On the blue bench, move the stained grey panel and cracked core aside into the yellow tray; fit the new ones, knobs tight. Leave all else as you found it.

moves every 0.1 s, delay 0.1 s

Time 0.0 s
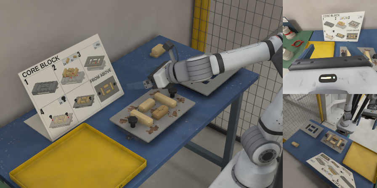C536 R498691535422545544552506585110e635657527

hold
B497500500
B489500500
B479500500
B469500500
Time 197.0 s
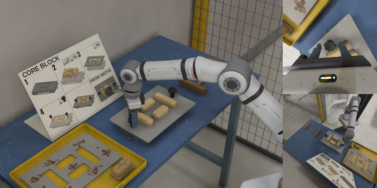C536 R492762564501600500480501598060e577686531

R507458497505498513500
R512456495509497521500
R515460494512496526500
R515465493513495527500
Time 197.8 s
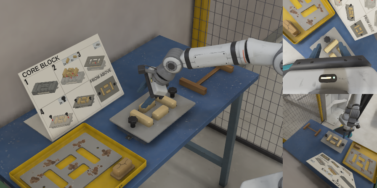C536 R500733561452585519479468592060e615659516

hold
hold
hold
R500500500
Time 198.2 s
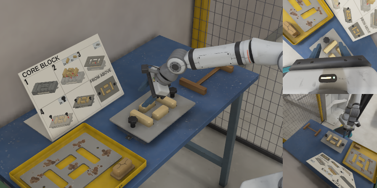C536 R501732560447582521481465592060e616658515

hold
hold
hold
hold
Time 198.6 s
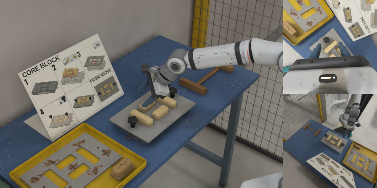C536 R501732560447583521481465592060e616658515

hold
hold
hold
hold
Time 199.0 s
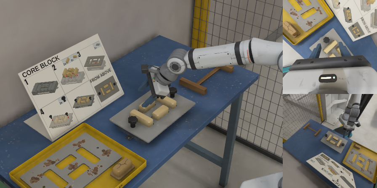C536 R501732560447583521481465592060e616658515

done
